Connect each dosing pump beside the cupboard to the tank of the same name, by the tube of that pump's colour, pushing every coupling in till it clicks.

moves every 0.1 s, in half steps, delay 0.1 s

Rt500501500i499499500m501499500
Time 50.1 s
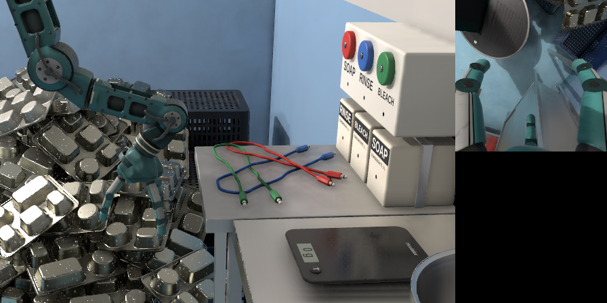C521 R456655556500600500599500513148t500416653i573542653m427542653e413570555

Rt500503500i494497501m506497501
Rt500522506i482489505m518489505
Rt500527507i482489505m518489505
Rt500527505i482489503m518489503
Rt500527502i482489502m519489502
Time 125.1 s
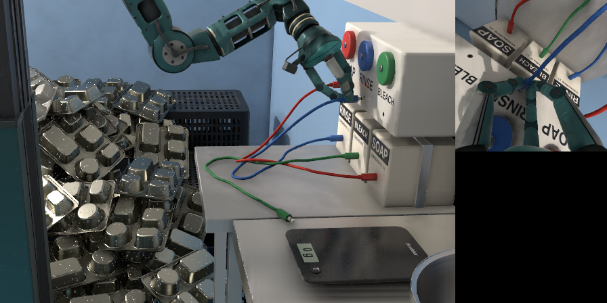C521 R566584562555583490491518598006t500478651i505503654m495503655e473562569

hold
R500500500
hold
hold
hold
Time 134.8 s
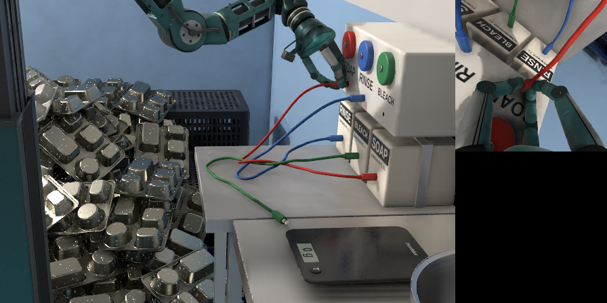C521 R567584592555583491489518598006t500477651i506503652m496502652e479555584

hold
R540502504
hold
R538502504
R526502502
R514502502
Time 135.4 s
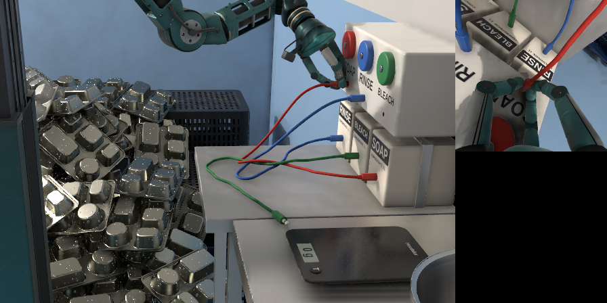C521 R567584592555583491489518598006t500477651i506503653m496502652e479555583

R506502501
R500502500
R500502500
hold
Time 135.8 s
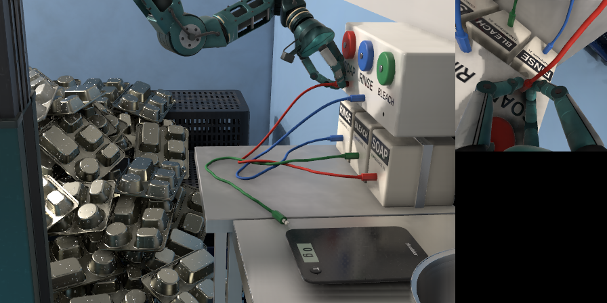C521 R567584592556582492489518598006t500477651i505503652m495503652e477557583

hold
Rt500488500i502501500m498501500
Rt500486499m497501500
Rt500486499
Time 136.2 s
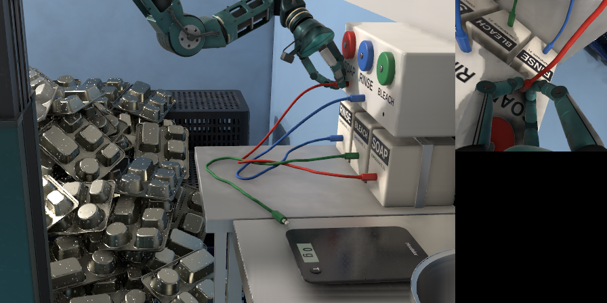C521 R567584592556582492489517598011t500473650i507504653m494503653e477557583

Rt500493500
Rt500502501m499501500
Rt500506501
Rt500506501m498501500
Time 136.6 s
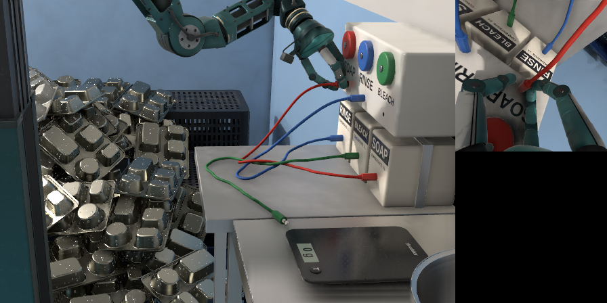C521 R567585592556582492488517598019t500464651i508505653m493504652e477557583

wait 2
Rm498501502
hold
Rm498501502
R500496500
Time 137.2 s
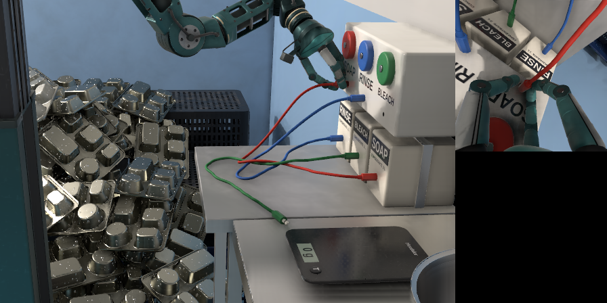C521 R567584592556582492488518598016t500469651i508505653m493504653e477557583

R488480500
R474466496500504500500m499501500
R460466472502512500500i499499499m501500499
R451472446504520499500
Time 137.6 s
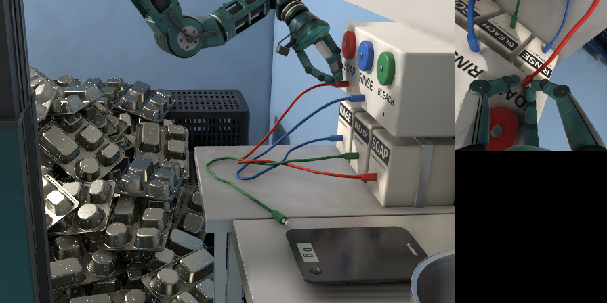C521 R562579589556582490492517598016t500469651i507504653m491505653e474559582

R451482426505526497500t500499501m501499499
R450494416505530497500t500498501
R455510410505532497500
R461522411504532499500
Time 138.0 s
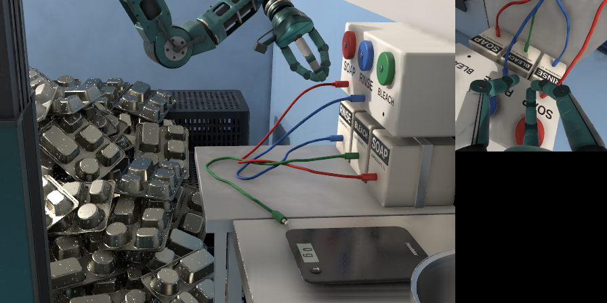C521 R551577571556581482514513598017t500468652i507504652m492505653e469563575

R467534410506534499500
R471542413506534499500
R470546415504532499500
R472548415504532499500
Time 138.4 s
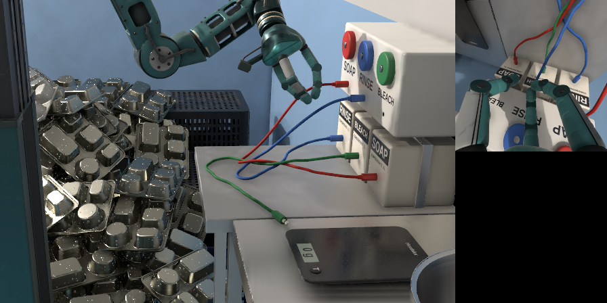C521 R544586552551582472538508592017t500467652i507504652m492505653e463567567

R474548415504534499500
R474550415504536499500
R476554418504534499500
R478558420504534499500
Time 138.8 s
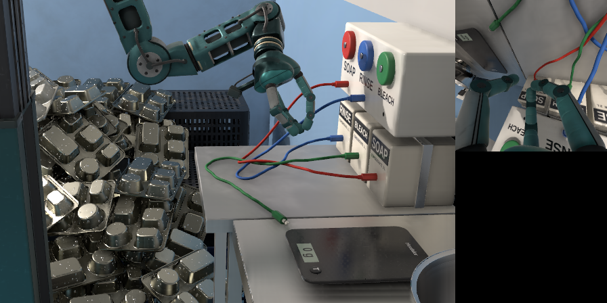C521 R538597533543582463560504580017t500467652i507504652m492505653e461568562

R479558422506536499500
R480558420506536501500
R481554422506534501500
R480548428504530499500
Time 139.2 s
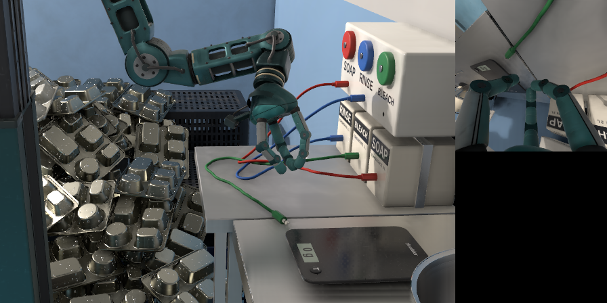C521 R534610515533584457579500561017t500467652i507504652m492505653e463567556

R481540438504526499500
R485532451504522501500
R492516473502512500500
R497504491500504500500
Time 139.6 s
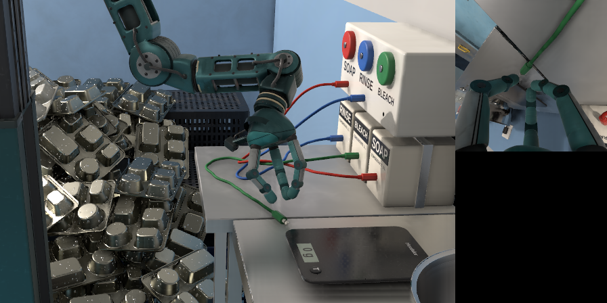C521 R530617504526585454588499548017t500467652i507504652m492505653e466566552

hold
hold
hold
R500518500500504500500
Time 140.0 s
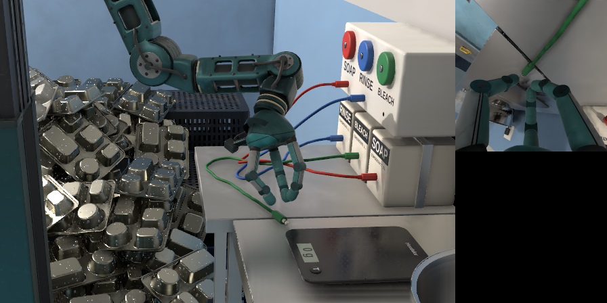C521 R530617504526585454588499548017t500467652i507504652m492505653e466566552

R500532500500508500500
R500532500
R500524500
R498520500
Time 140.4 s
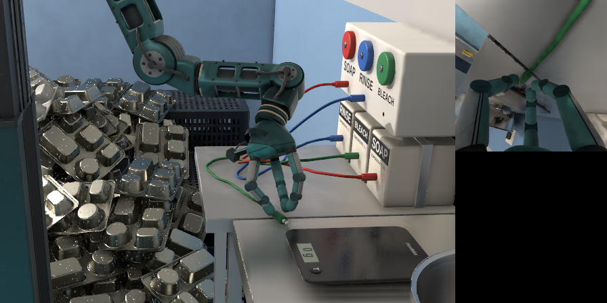C521 R530623504524585453590499544017t500467652i507504652m492505653e468565552

R500518500
hold
Ri501501501
Ri503502502
Ri504502503
